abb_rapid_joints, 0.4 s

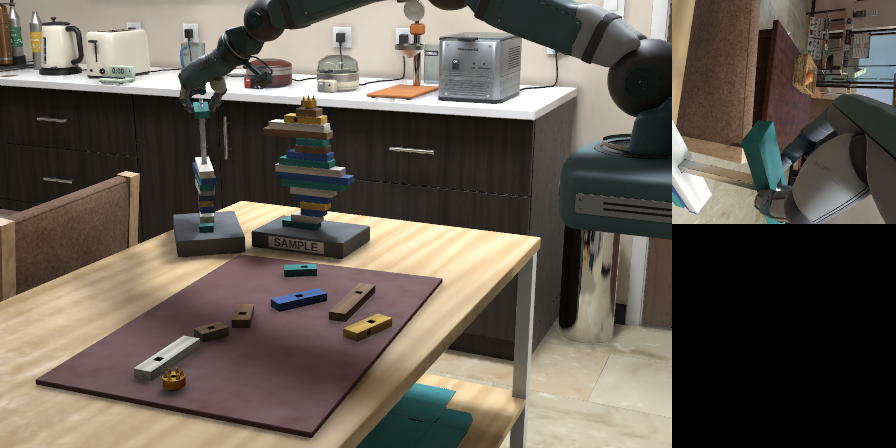R joints 2 59 48 20 -56, 884 -46 275, 41 -51 -75, 77 64 -1, 12, tips 16 27 124, 15 64 125, 6 44 63. Torso joints 688. Base. Camera -113 1377 526, 43 -86 -27, -90 -44 -1
MoveAbsJ [1.9,59.0,48.3,20.3,-55.9], vmax, fine, tool0;
g_MoveTo 12.1;
Set_thumb [15.6,27.1,123.9];
Set_index [15.0,64.0,125.3];
Set_middle [6.3,44.4,62.7];
Set_torso [687.7];
Set_base [0.0,0.0,0.0];

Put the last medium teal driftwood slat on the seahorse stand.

MoveAbsJ [1.8,61.6,49.3,16.7,-55.9], vmax, fine, tool0;
g_MoveTo 0.0;
Set_thumb [17.4,47.6,117.3];
Set_index [18.8,43.7,118.3];
Set_middle [6.3,43.9,63.4];
Set_base [-0.1,0.0,0.0];
